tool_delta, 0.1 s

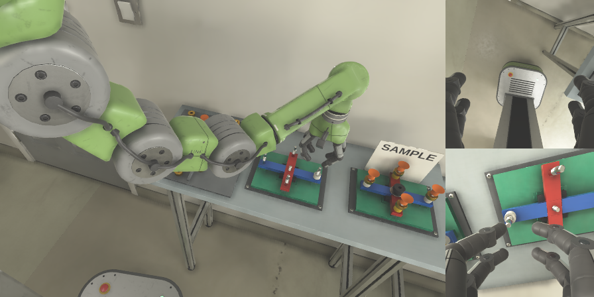R 272 609 526, 1 100 0, -87 0 49, 30, tips 19 -23 146, 18 23 146, -18 23 147, -18 -23 146. L -431 552 645, 0 100 0, 100 0 2, 126, tips 18 74 147, 18 -74 147, -18 -74 147, -18 74 147. Base. Camera 721, 0 74 67, 100 0 0

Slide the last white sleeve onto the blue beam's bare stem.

R511547488499501503499t500500500i500500500m500500500r500500500 L500499500500500500500
